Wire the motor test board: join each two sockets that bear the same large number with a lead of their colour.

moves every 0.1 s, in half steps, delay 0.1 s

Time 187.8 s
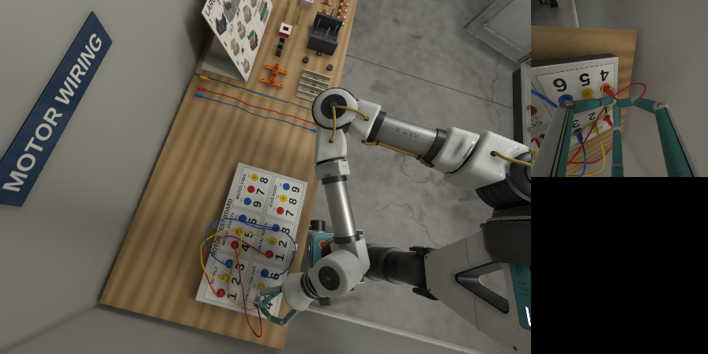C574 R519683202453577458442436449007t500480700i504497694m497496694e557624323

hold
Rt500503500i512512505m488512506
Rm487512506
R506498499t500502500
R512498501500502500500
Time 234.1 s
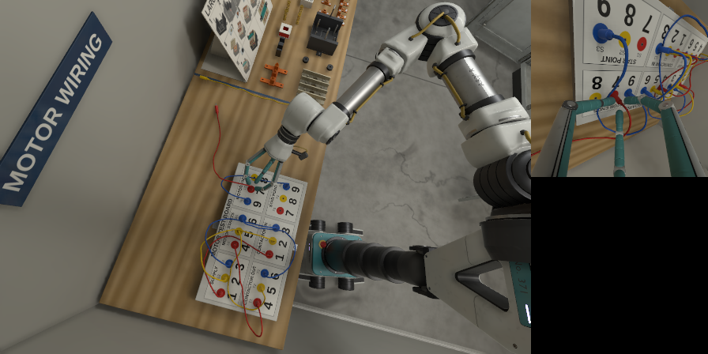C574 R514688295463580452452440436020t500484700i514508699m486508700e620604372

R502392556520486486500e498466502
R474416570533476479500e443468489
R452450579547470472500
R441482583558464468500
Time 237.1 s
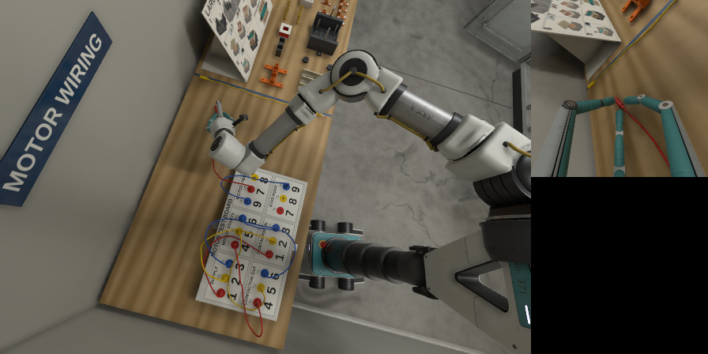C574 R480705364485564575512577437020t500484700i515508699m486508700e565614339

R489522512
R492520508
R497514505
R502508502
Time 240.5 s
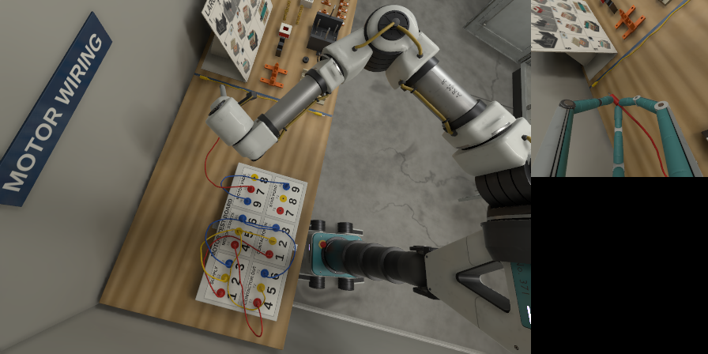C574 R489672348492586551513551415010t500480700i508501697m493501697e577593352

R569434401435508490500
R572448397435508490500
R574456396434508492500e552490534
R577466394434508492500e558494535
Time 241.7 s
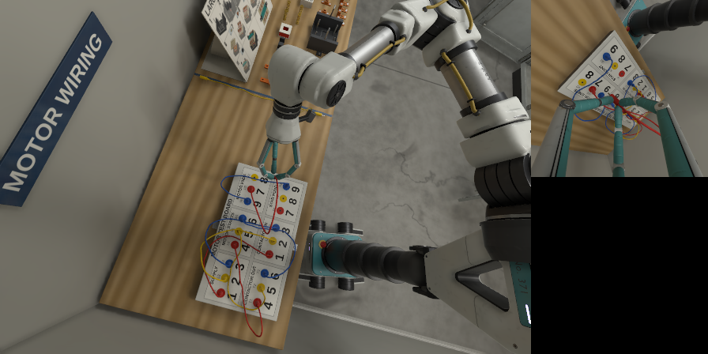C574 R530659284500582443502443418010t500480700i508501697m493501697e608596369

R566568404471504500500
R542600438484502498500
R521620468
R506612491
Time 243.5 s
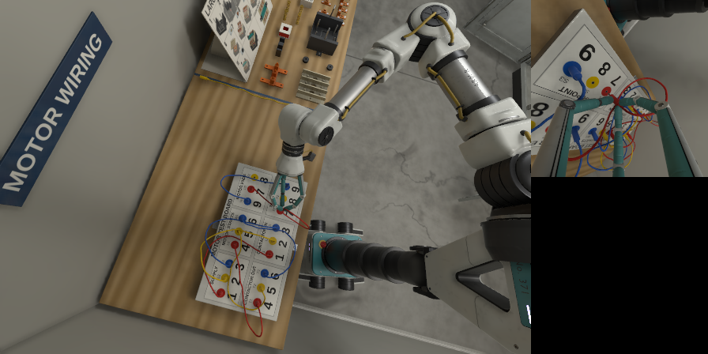C574 R536689274501573431500431427010t500480700i508501697m493501697e609606369

R502510498
R502510498500502500500
hold
R504504499
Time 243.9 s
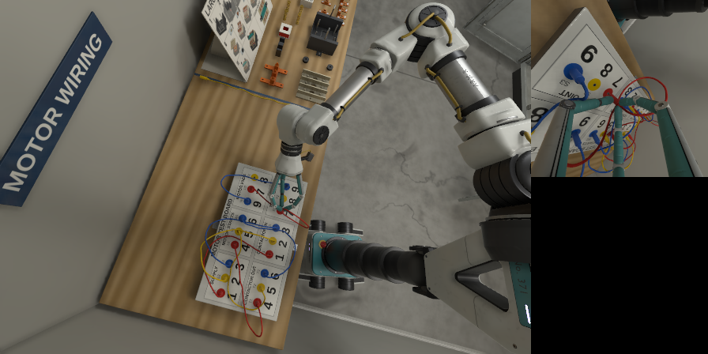C574 R536691274501572431499431428010t500480700i508501697m493501697e609605369

hold
hold
hold
hold
R504508499508500502500
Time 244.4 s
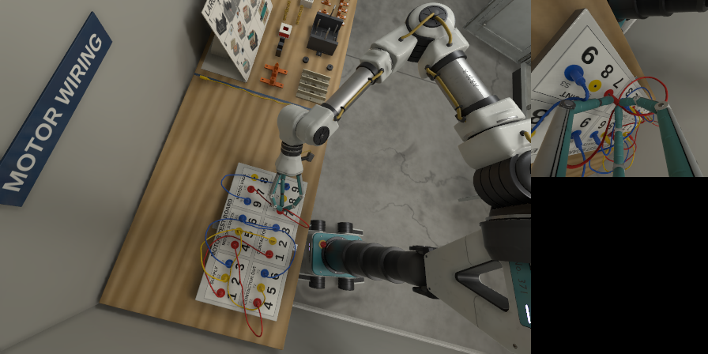C574 R537691274501572431499431428010t500480700i508502697m494502697e609605369

R504516501514498501500
R505528503518498502500
R507536506518498502500
R509540506514498501500
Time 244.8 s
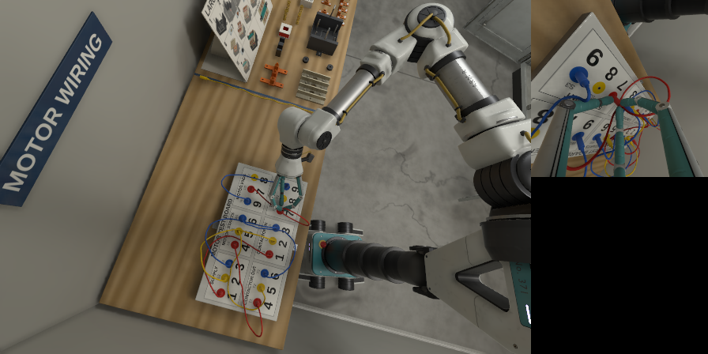C574 R537695275501578437501437422013t500480700i507506698m493506697e607605368

R511538507i487493495m515493494
R511534507i487491495m515491495
R510528502502500498500
R506510493m512490496
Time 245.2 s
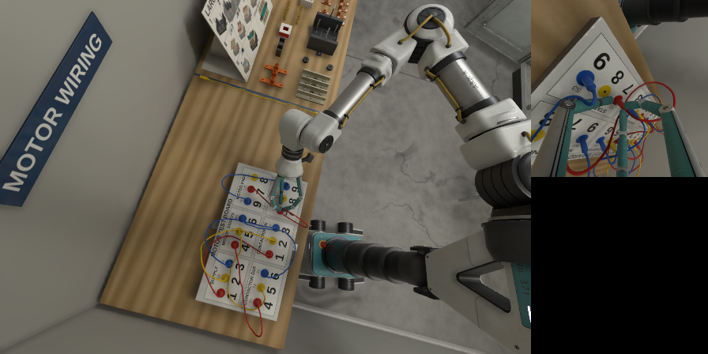C574 R537696276500579439502439421021t500480700i507514697m492514697e608606368

R503494484
R500486480
R500484482
R501488486
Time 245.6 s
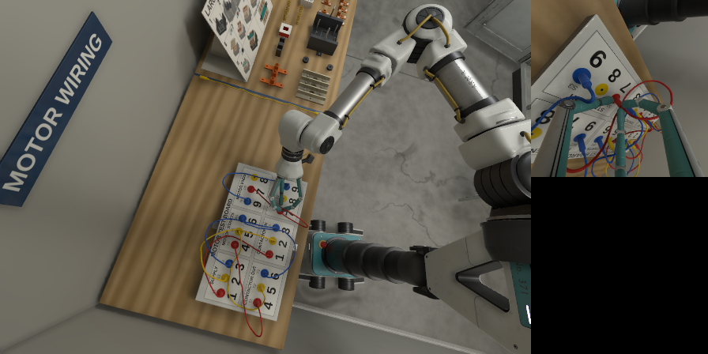C574 R537695274501580440502440420012t500480700i507505697m492505697e607606368

Ri487497496m511498497
Ri487500496m511499497
Rm511499497
Rm511498497
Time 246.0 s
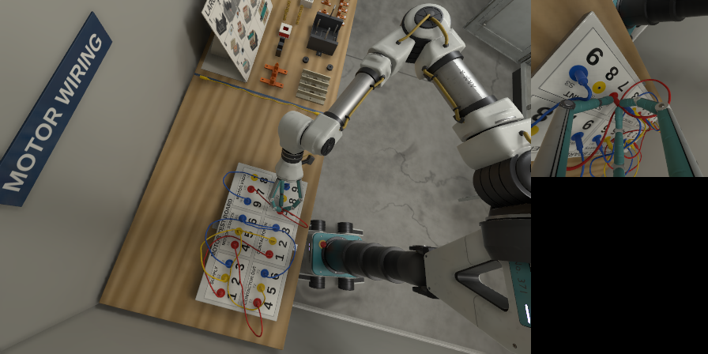C574 R537694274501580440502440420011t500480700i507503697m492502697e606606368

Rm511497496
Rt500504500i509506503m493506503
Rt500505500i510507503m491508503
Rt500505500i511508503m491509503
R502496500i503502501m497503501
R501490506i499499500m501499500
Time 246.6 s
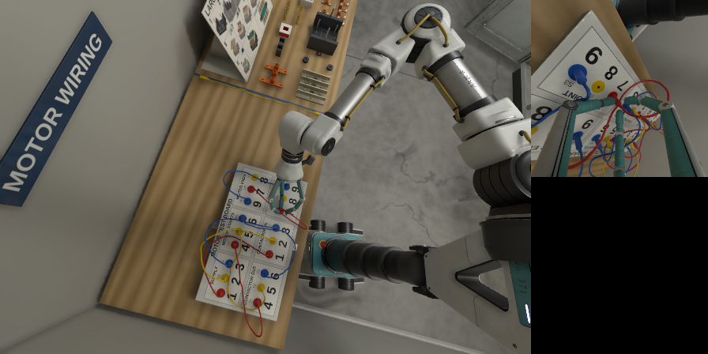C574 R537694273501580440502440420023t500485700i517510700m484510700e606605368

R501480513t500500499i497498499m502498499
R501464523t500498499
R501440533t500498500
R501412541502502500500
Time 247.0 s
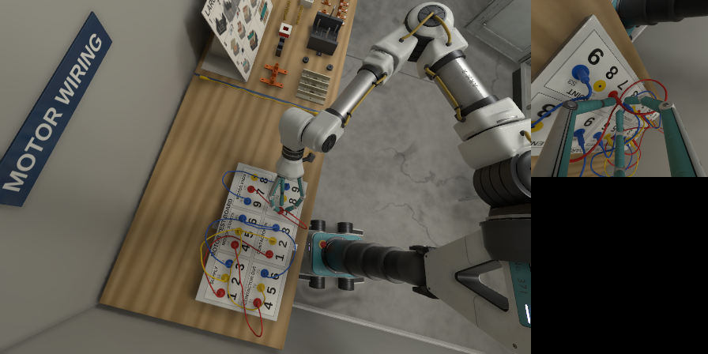C574 R536690276501580440502440420020t500484699i514508699m486509699e609604369

R506384546508510500500
R515378552519522498500
R528402570530536496500
R538438586538546494500
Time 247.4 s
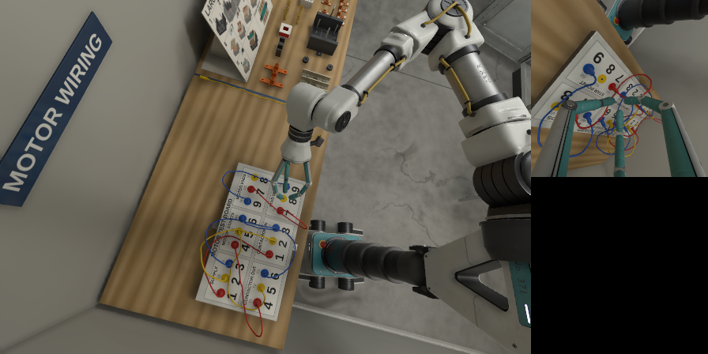C574 R537672286496584445495445417020t500484699i514508699m486509699e620599372

R543470593545554490500
R540488589548560486500
R535498584547562482500
R533504581546562477500
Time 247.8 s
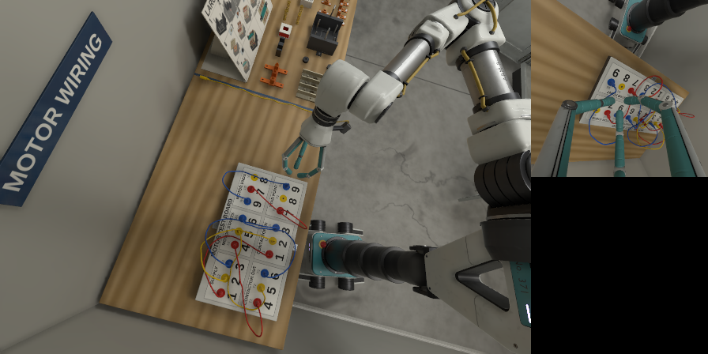C574 R544667303488595471464469412020t500484699i514508699m486509699e629598373

R531506581543562473500
R531510581542562468500
R529514582539564464500
R528516584535562461500
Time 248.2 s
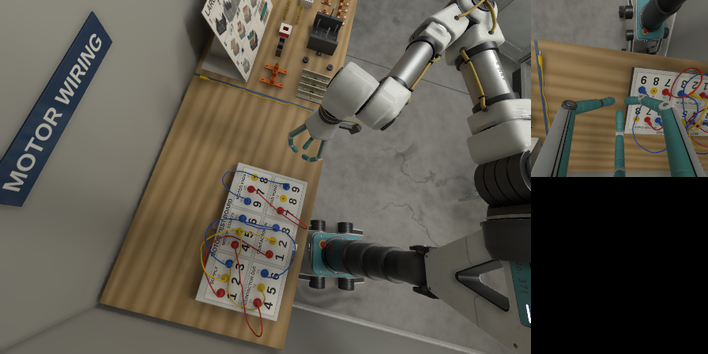C574 R550669320499600499431499428020t500484699i514508699m486509699e624598373

R526518586532562458500
R526520588528562455500
R525524590525562452500
R525528590519562451500
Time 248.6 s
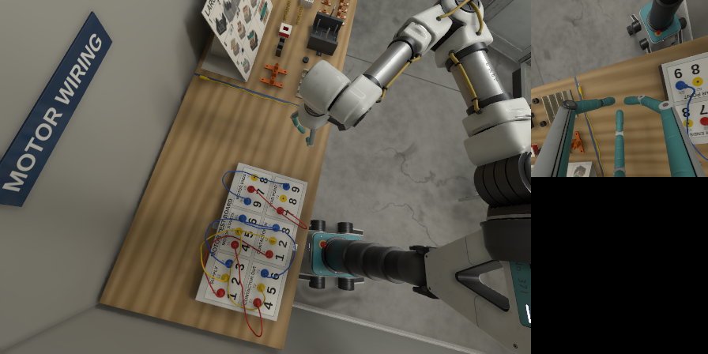C574 R556673336527596512413530460020t500484699i514508699m486509699e616599371

R527530592513562450500
R526536594509562451500e456494488
R529544599505560452500
R530554603502556455500
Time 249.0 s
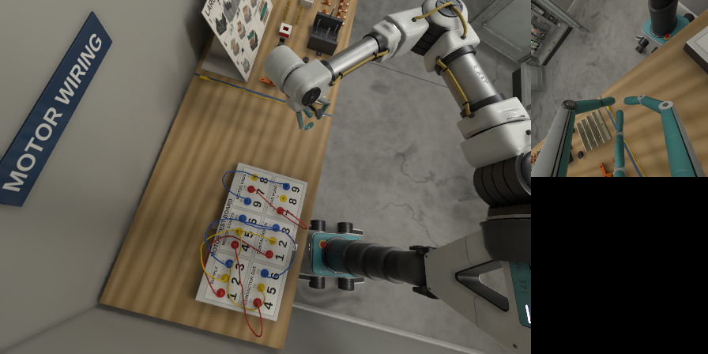C574 R562678352558582502419558495020t500484699i514508699m486509699e608599369

R534574604498548461500
R534590596499538469500
R527598572498524481500
R517592543
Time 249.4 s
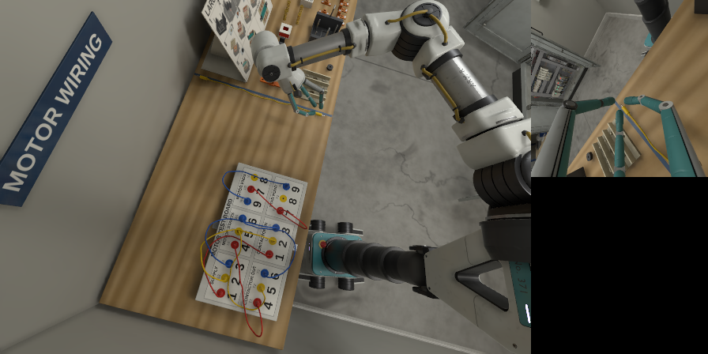C574 R569692369574565480437576516020t500484699i514508699m486509699e599606365

R510572519
R505548505
R502524498
R503508497502500500500
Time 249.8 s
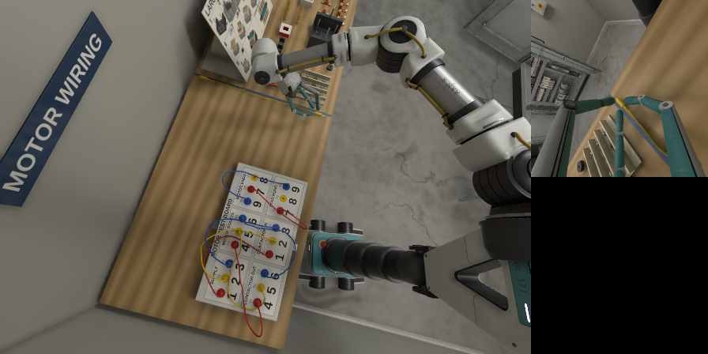C574 R570703372574564479438577517020t500484699i514508699m486509699e595611363

hold
hold
hold
R504500499
R508502500
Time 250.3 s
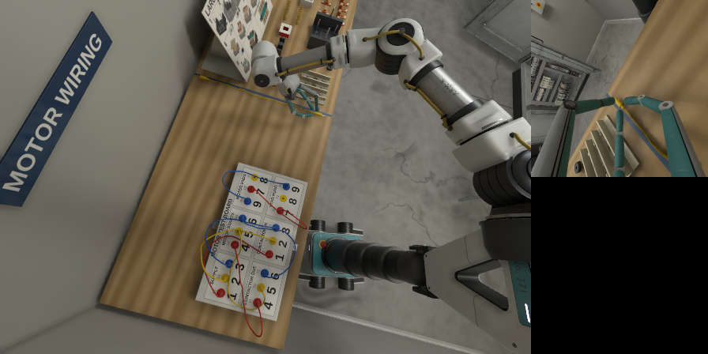C574 R570703372574564480438577517020t500484699i514508699m486509699e595612363

R514510503e493506496
R518514504e495506497
R520520504
R520522502
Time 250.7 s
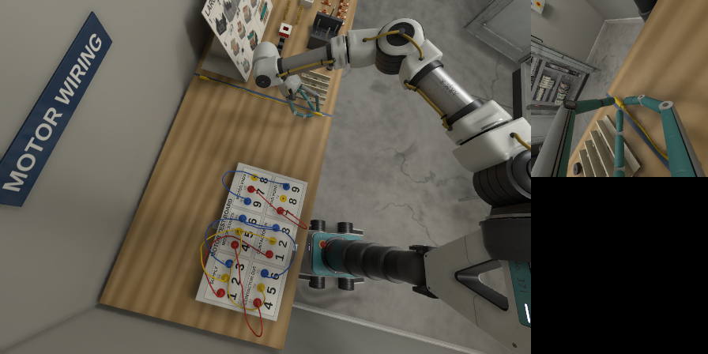C574 R572706373574564480438577517020t500484699i514508699m486509699e596612363

R516518502
R511512498
R505506497
hold
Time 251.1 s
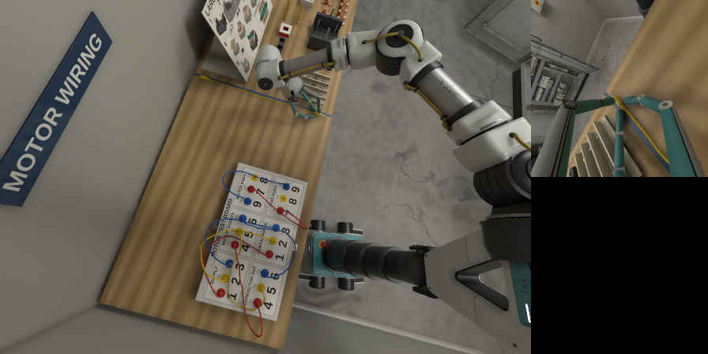C574 R574709373574564480438577517019t500484699i514507699m486507699e596613363

Rm500502501
Ri501503501m500503501
Ri501504502m500504502
Rt500497500i487495497m513495497
Ri478491491m522491491
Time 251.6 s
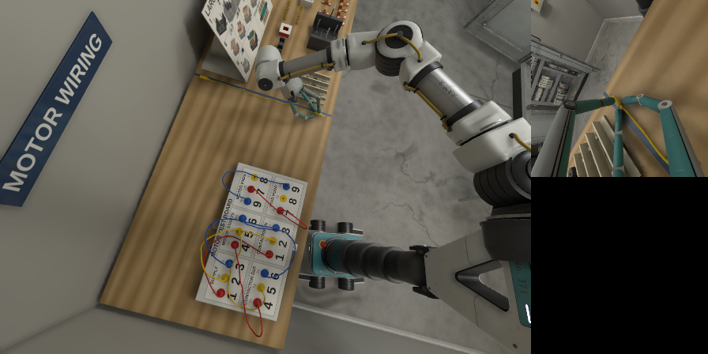C574 R574709373574564480438577517015t500483700i512505699m489505699e596613363

Rt500497500i481491491m518491491
Ri484495493m516495493
Ri485499495m515499495
Ri485501495m515501495
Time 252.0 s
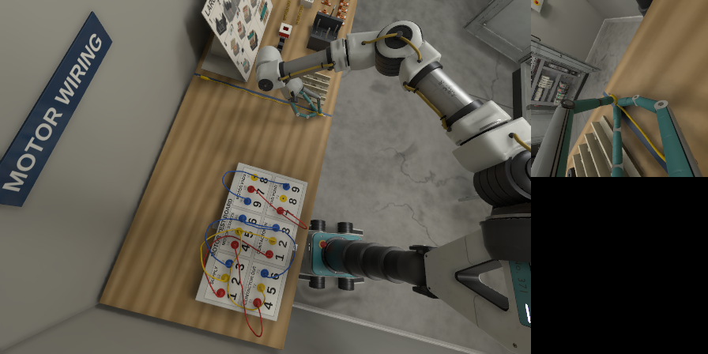C574 R574710373574564480438577517010t500480700i507499696m493499696e596613363

Rm515500495
Ri485499495
Rm515498495
hold
hold
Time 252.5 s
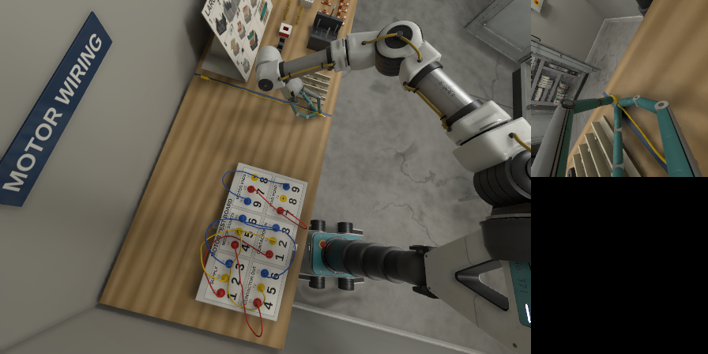C574 R574709373574564480438577517010t500480700i507500696m493500696e596613363

R501482496
R499466494
R496438489500498502500
R493414484501496504500
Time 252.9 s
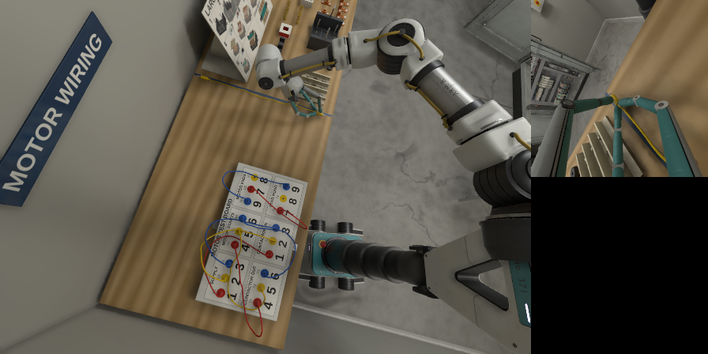C574 R574703372574565480437576517010t500480700i507500696m493500696e598611364

R484386470503490515500
R475372456505482526500
R466372439508474539500
R463386428506466548500
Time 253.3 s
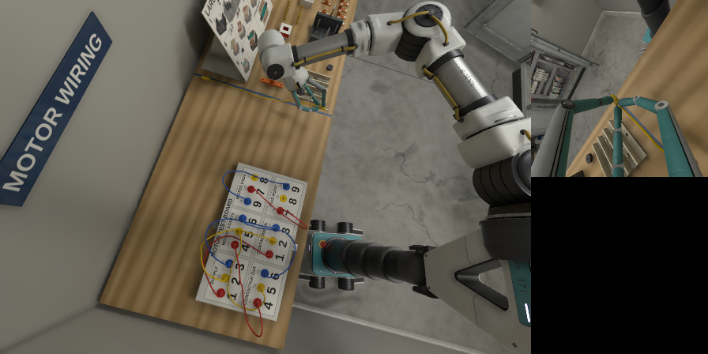C574 R568684366563577491424564511010t500480700i507500696m493500696e609602369

R458404423504462556500
R456420421501458560500
R453432418497458561500
R449442415492458562500
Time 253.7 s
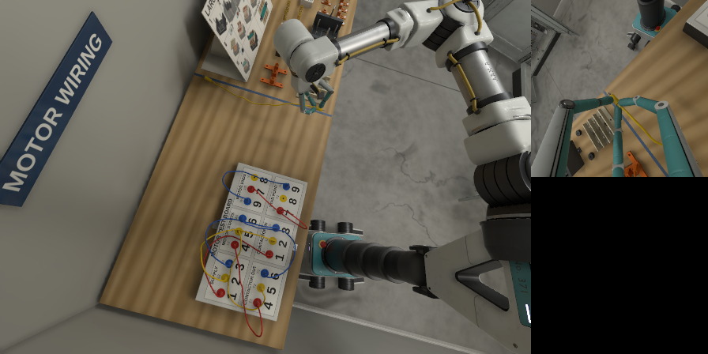C574 R558671353533594504406533490010t500480700i507500696m493500696e622598372

R447452415487458561500
R447460415485458560500
R447470416481456559500
R445476416477456558500
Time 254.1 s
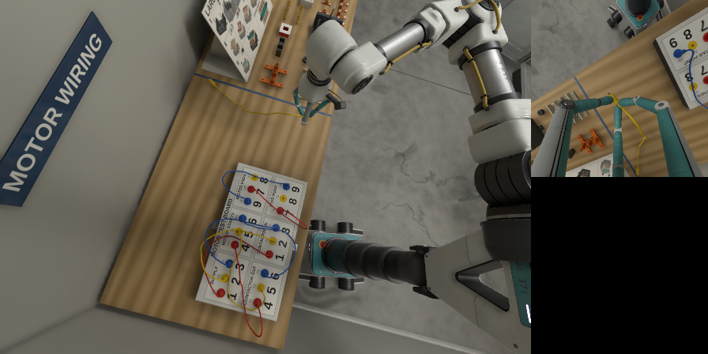C574 R546666339497600499407497464010t500480700i507501696m493500696e632597373

R442480418473456557500
R440482419469458555500
R440486419466458554500
R436492418462458551500
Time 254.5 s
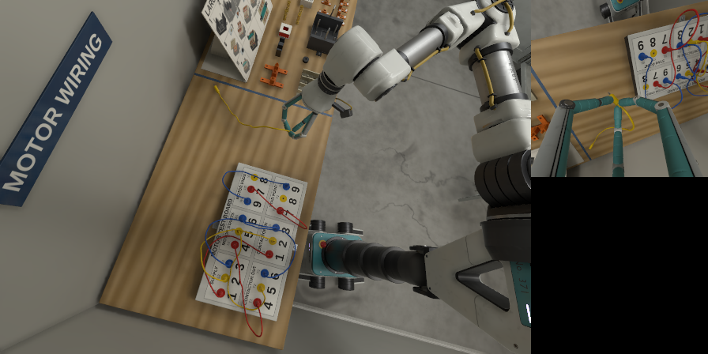C574 R534663325471594481422465448010t500480700i507501696m493500696e641598373

R431498413461460547500
R424504409462462541500
R422526407468470532500
R429554413476478523500
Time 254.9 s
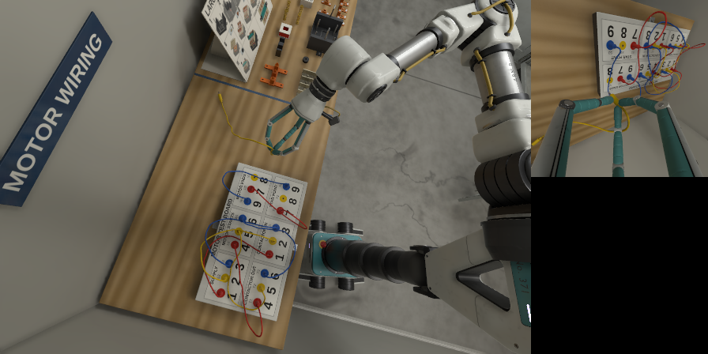C574 R521663309457577453447437443010t500480700i507501696m493500696e638598373

R452586438
R479606467e455512498
R498602489498500502500e471508500
R505582497
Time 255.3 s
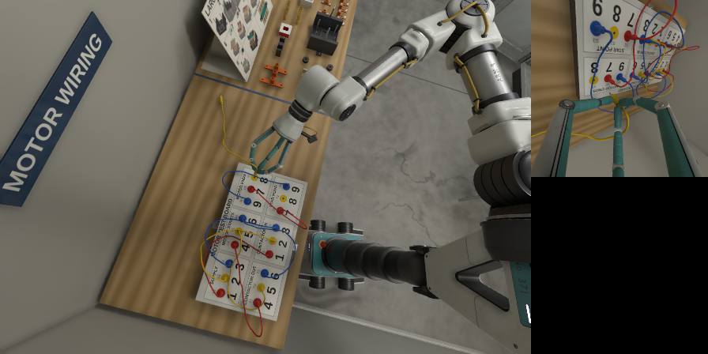C574 R514679301456572447454431445010t500480700i507501696m493500696e628601373

R502556498
R503538497
R503520497
R502510498
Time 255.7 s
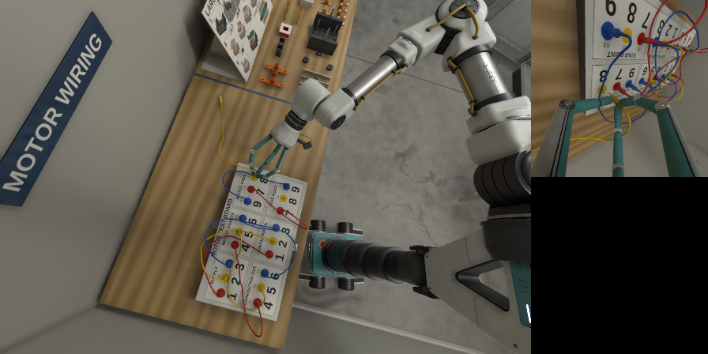C574 R514687301455572446454430445010t500480700i507501696m493500696e626602373

hold
hold
hold
hold
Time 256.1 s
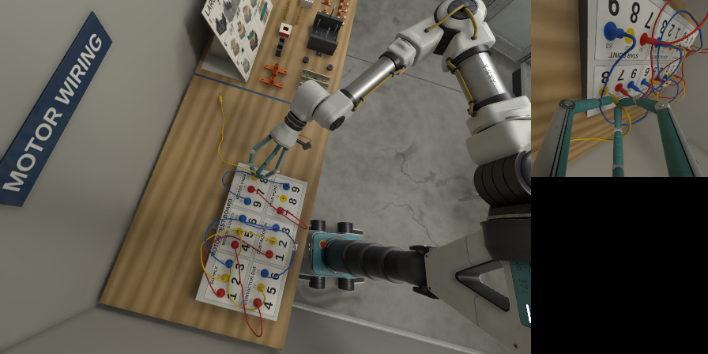C574 R514688301455572447454430445010t500480700i507501696m493500696e626602373

hold
hold
R503496495
hold
hold
R501498496
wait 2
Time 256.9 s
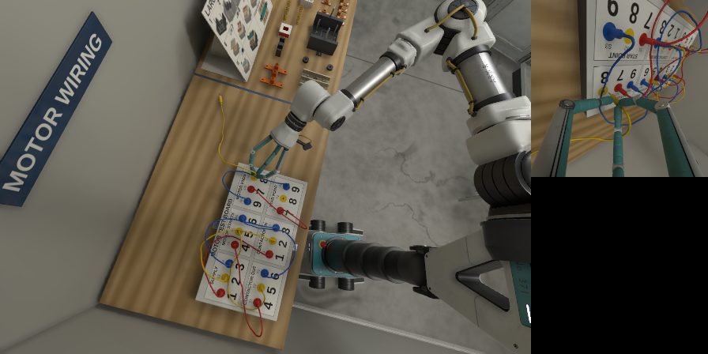C574 R514688301455572447454430445010t500480700i507501696m493500696e625602373

R506508493506500501500
R508514490512500501500
R513512497
R512504509
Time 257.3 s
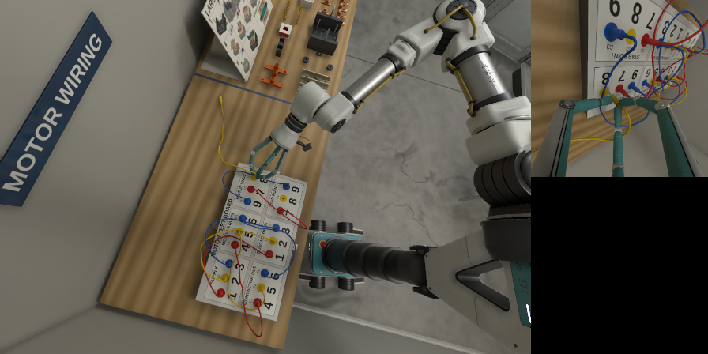C574 R515690300455574449454433442010t500480700i507501696m493500696e625602373

R516500520
R515498524
R515498526
R513498523
